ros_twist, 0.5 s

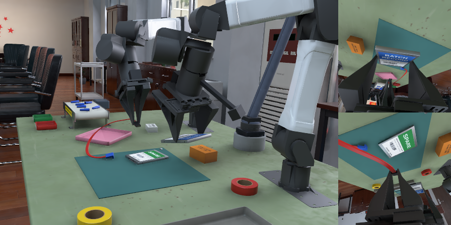R 381 24 107, -12 47 -87, -99 -9 8, 13. L 302 229 119, 8 -40 -91, 95 31 -5, 69. Camera 567 893 309, -30 -93 -19, -95 30 4

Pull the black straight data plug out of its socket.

right_twist: {linear: {x: 0.011, y: 0.046, z: -0.016}, angular: {x: 0.04, y: -0.02, z: 0.07}}
right_gripper: {position: 0.003}
left_twist: {linear: {x: 0.000, y: 0.000, z: 0.000}, angular: {x: 0.00, y: 0.00, z: 0.00}}
left_gripper: {position: 0.059}
